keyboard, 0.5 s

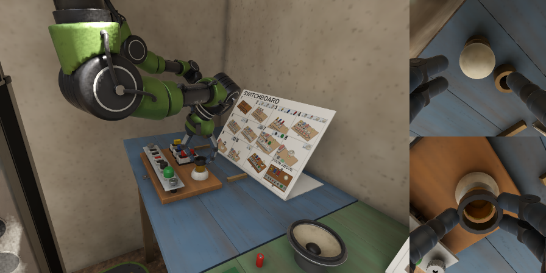R -6 318 621, 3 100 2, 100 -3 -7, 35, tips 0 -26 144, 12 26 146, -12 26 146. L -8 300 1095, 0 100 0, 92 0 -40, 55, tips 0 37 146, 12 -35 146, -12 -36 147. Base. Camera 1226, 1 36 93, 100 -3 0

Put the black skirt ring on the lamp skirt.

R> f11 x14 L> x1
